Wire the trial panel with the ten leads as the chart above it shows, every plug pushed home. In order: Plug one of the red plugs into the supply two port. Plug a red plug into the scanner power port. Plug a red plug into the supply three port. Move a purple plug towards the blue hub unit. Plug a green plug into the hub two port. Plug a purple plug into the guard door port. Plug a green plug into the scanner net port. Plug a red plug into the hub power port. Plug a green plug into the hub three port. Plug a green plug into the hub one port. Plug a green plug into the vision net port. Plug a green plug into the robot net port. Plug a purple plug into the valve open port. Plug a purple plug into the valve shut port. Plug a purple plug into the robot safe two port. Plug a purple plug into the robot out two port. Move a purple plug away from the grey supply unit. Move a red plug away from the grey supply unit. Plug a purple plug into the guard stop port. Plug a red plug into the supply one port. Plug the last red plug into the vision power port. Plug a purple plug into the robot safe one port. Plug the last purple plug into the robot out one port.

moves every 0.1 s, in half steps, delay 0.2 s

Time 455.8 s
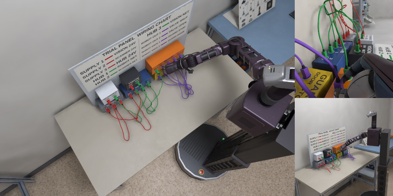C567 R527794422455572554423499437002t513529604i513551605m506538553r492535547l482535543e626745432

hold
R496500506501498497500t501513496i502487495r500501500
R492500512503496497500t502521492i504479490
R489500515504492494500t502522491i505477489
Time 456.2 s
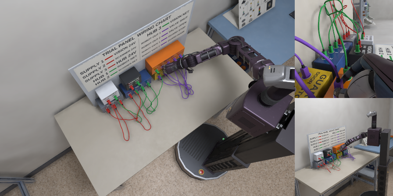C567 R527793422455571554423500436002t514529604i513551605m506538553r492535547l482535543e625745432

R487502516506492493500t502524490
R488500518506492493500t500524490
R487502521506494493500
R488502518505496496500
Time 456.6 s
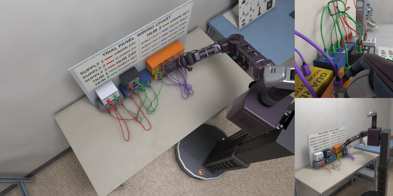C567 R526793424455572553427504432001t517530604i513550605m506538553r492536547l482535543e623741433

hold
Rt496523490
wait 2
R496502506t497512496i502488496
R499502503t501500500i500499500
R500502500t500498500i500502500
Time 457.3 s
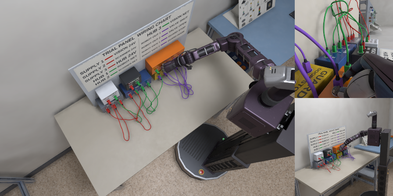C567 R525793425455572553429507430001t517530604i513550605m506538553r492536547l482535543e621738433

R501502497t500496500i500503500
R503498492t498490500i500508500m500500502r500500501l500500501
R506490489t497491500i500509500m500499504r500500503l501498502
R511478485t497494500i500505500m500500505r500498505l500498504
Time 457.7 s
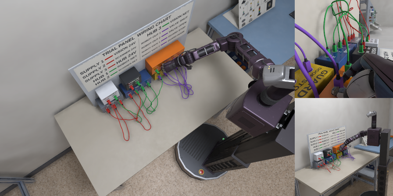C567 R525793425455572554428508431005t518527604i513553605m506538553r492536547l482535543e622739433

R516466481t497498500i500501500m500500505r500499503l500499503
R531454475m500500505r500498503
R546446470t499494500i500505500r500499503l500500501
R567444475t499482500i500517500l500500501
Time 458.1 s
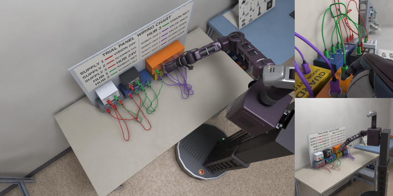C567 R528789423455571554428508431017t514519604i513560605m506537559r492535552l482533546e625737435

R584448483t500472499i500528499l500500501
R595456496t500478499r500500501l501500501
R601462509t500487498m500500501l501500501
R604472522l500500501
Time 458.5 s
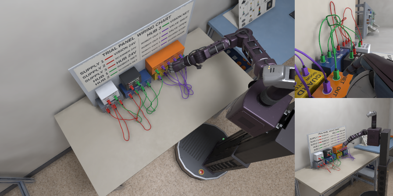C567 R539780419455571554428508431043t513502605i513578606m506537562r492534554l482533548e635734437

R602480534l500500502
R605484541
R604486542
R604486544
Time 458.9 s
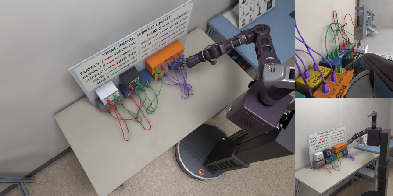C567 R561773424455571554428508431060t513489603i513587604m506537563r492534555l482533549e661725436

R602486543
R597486542
R589488539
R569490530
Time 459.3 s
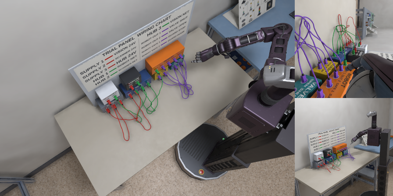C567 R579771432455571554429508430060t513489603i513587604m506537563r492534555l482533550e678719430

R545494520
R521498509
hold
hold
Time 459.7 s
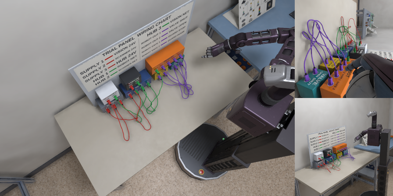C567 R594769439455571554428507431060t513489603i513587604m506537563r492534555l482533550e691715422

hold
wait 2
R495500498
hold
hold
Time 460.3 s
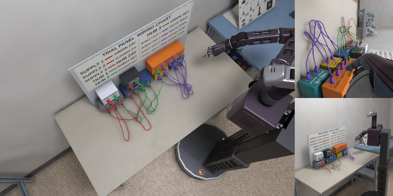C567 R595769439455571554429508430060t513489603i513587604m506537563r492534555l482533550e691715422

hold
R498500496
hold
hold
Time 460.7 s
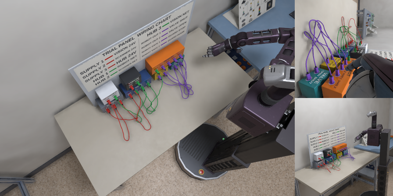C567 R594769439455571554429508430060t513489603i513587604m506537563r492534555l482533550e691715422

hold
hold
hold
hold
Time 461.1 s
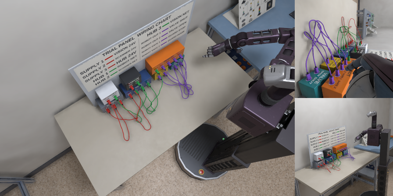C567 R595769439455571554429508430060t513489603i513587604m506537563r492534555l482533550e691715422

hold
hold
hold
hold
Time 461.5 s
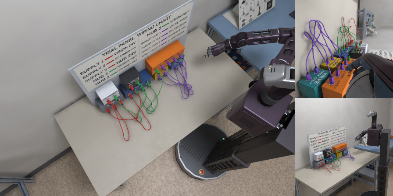C567 R595769439455571554429508430060t513489603i513587604m506537563r492534555l482533550e691715422

done
